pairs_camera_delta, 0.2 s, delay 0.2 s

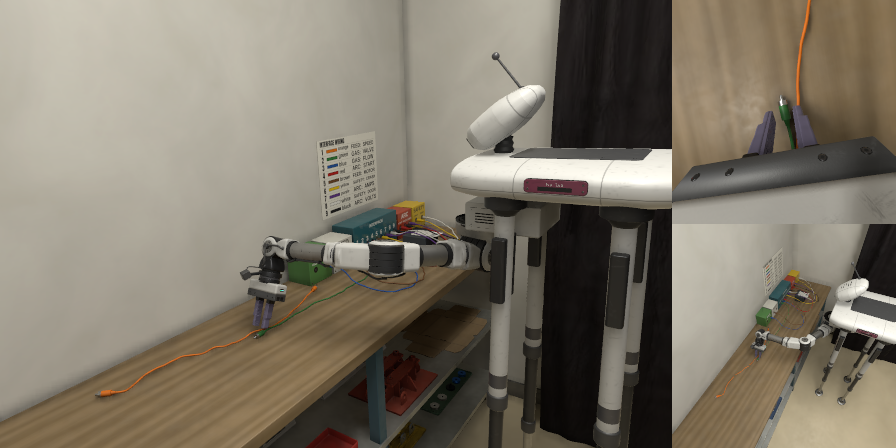R -221 290 1404, -18 98 -9, -80 -10 59, 26. Base. Camera 668, -7 -96 -26

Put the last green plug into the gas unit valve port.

position x=-2 y=+22 z=+1 rotation rx=-0.1 ry=-0.3 rz=+0.1 | base forward=+0 left=+0 turn_left=+0.0
